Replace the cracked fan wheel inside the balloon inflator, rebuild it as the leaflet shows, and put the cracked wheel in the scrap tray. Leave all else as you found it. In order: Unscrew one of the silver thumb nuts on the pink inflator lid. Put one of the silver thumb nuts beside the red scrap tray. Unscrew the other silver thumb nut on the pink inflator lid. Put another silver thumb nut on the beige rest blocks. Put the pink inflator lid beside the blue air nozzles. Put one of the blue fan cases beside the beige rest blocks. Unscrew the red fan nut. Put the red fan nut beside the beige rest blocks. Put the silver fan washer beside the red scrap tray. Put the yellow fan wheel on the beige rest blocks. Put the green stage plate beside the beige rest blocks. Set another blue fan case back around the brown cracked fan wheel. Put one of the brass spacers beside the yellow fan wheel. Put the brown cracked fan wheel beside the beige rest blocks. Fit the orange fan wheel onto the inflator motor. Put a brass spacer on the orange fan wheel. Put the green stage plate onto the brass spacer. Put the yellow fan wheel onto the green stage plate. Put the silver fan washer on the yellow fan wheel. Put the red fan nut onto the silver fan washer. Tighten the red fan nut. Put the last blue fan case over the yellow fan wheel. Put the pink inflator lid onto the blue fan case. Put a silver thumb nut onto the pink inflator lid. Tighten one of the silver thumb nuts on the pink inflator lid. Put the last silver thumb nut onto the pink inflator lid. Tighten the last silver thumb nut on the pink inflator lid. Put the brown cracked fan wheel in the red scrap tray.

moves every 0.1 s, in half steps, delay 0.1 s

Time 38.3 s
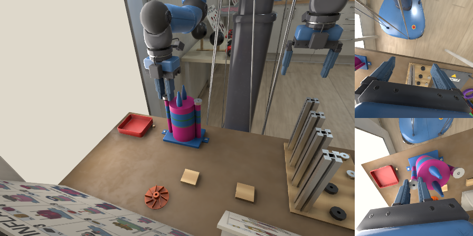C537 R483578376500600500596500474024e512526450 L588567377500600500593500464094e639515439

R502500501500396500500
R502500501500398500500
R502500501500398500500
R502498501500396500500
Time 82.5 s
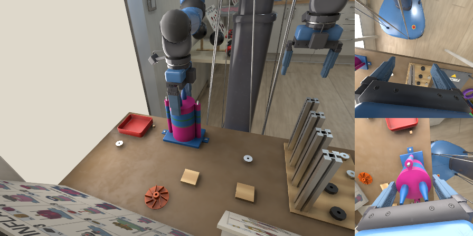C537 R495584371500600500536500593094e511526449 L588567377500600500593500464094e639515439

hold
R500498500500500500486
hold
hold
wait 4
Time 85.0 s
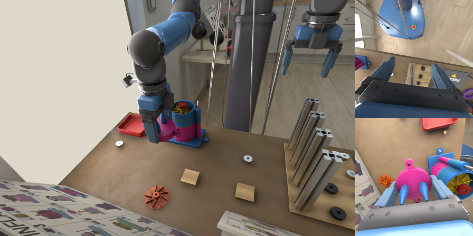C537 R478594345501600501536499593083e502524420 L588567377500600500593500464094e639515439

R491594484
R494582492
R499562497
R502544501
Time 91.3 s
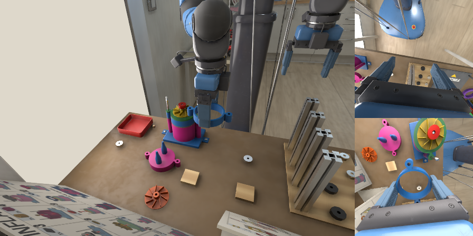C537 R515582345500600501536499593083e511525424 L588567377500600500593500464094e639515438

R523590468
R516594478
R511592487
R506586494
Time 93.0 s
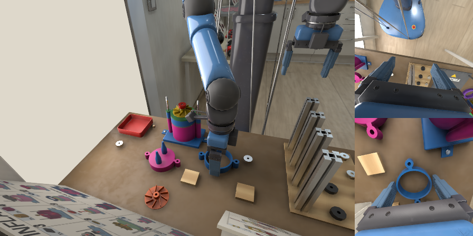C537 R520614339500600500536500593094e513521411 L588567377500600500593500464094e639515439

R499466502500504500460
R500462500500522500460
R499460502500544500460
R497454503502572501460
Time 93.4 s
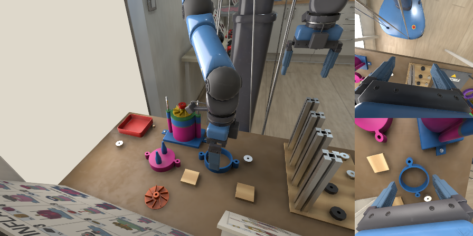C537 R520606339500600500547500588083e512523416 L588567377500600500593500464094e639515439

R497448503502592501460
R496448507500600500473
R492448510500602500500
R489448513501604498500
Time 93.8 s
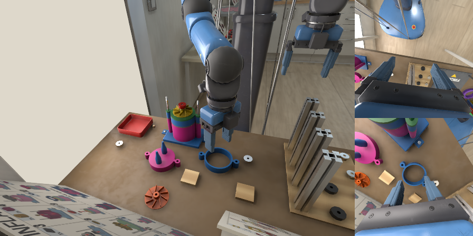C537 R519595340500600500592500538049e512524420 L588567377500600500593500464094e639515439

R488450517501604498500
R485452520502602501500
R482456523502602501500
R478460528500604500500
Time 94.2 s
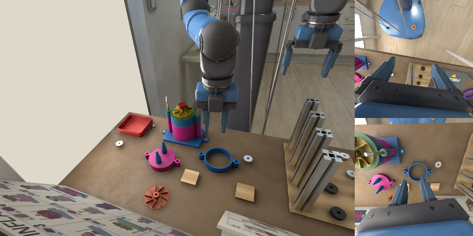C537 R516584344500600500592500461034e510525425 L588567377500600500593500464094e639515439

R475464532500604500500
R473470535501602498500
R470476540503602499500
R467482542502602501500
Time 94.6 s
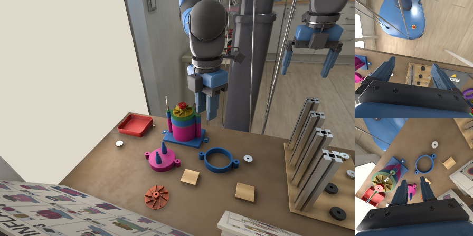C537 R510576351501600500538499407034e509526432 L588567377500600500593500464094e639515439

R467486542500602500500
R468492544500602500500
R468496544502602501500
R467500542502604501500
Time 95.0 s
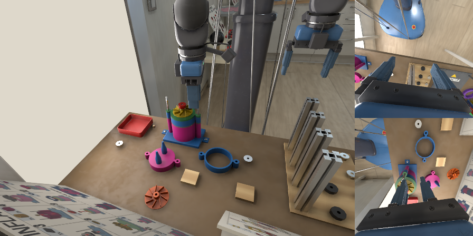C537 R503574361501600500462500408034e509527441 L588567377500600500593500464094e639515439

R470504539500602500500
R474512534500602500500
R479518527502600501500
R485522518502580501500
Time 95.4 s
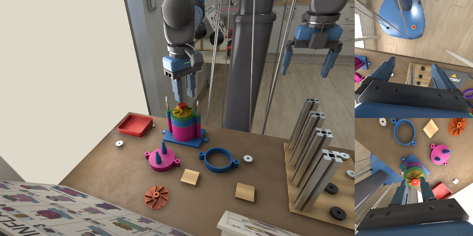C537 R497576369501600500408501462034e510527447 L588567377500600500593500464094e639515439

R492528510499558502500
R497530503499532502500
R499528502
R500522500
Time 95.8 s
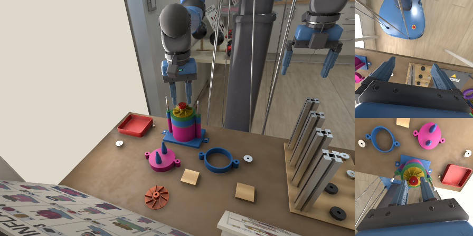C537 R495582371500600500400500498034e511526449 L588567377500600500593500464094e639515439

R500514500500498500483
hold
R500502500
hold
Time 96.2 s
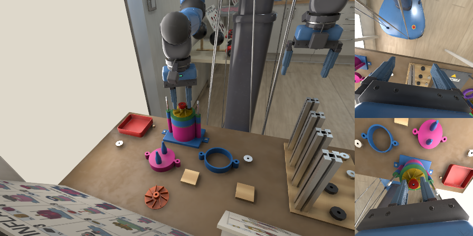C537 R495584371500600500400500497024e511526449 L588567377500600500593500464094e639515439

R502500501
hold
R500500500500500500492
hold
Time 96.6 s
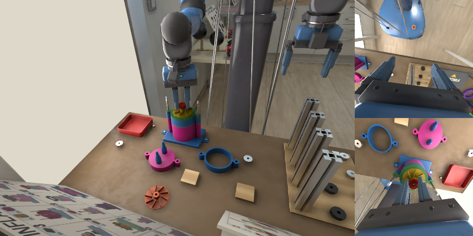C537 R495584371500600500400500497023e511526449 L588567377500600500593500464094e639515439

hold
R500500500500454500500
R500500500500408500500
R500500500500392500500
R500500500500390500500
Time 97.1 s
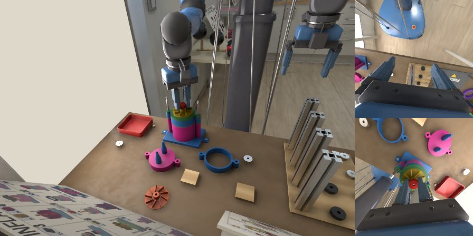C537 R495584371500600500416500446023e511526449 L588567377500600500593500464094e639515439

R500500500500388500500
R500500500500388500500
R500500500502390501500
R500500500502390501500
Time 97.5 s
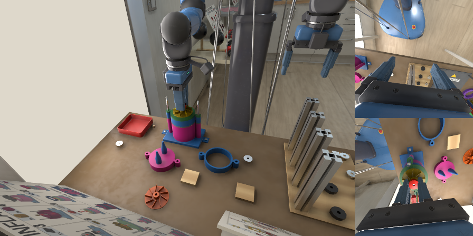C537 R495584371500600500485500401023e511526449 L588567377500600500593500464094e639515439

R499500502500390500500
R499500502500392500500
R500500500502392501500
R500500500502390501500
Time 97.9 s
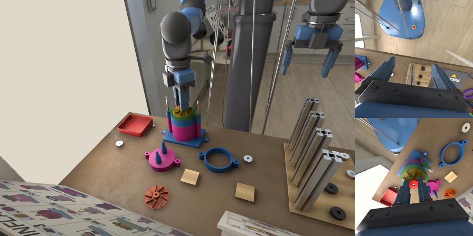C537 R495584371500600500562500422023e511526449 L588567377500600500593500464094e639515439

R499500502500390500500
R499500502500390500500
R500500500499390502500
R500500500501390503500
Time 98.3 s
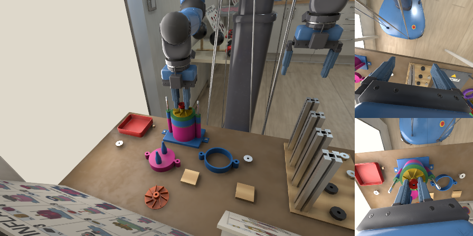C537 R495584371500600500600500494023e511526449 L588567377500600500593500464094e639515439

R500500500502390501500
R499500502500390500500
R499500502500390500500
R500500500500390500500
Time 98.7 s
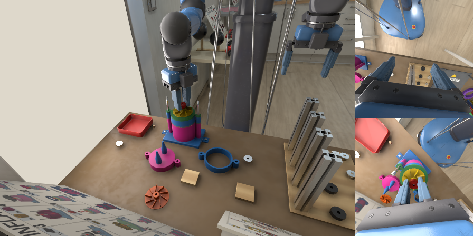C537 R495584371500600500571500570023e511526449 L588567377500600500593500464094e639515439

R500500500500390500500
R500500500500390500500
R500500500500390500500
R500500500500390500500
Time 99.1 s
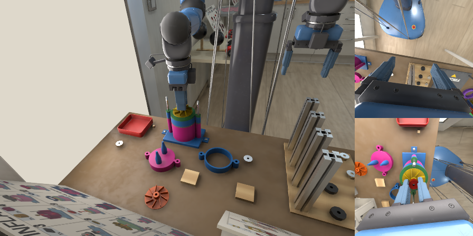C537 R495584371500600500496500600023e511526449 L588567377500600500593500464094e639515439

R500500500500390500500
R500500500500392500500
R500500500500392500500
R500500500500398500515
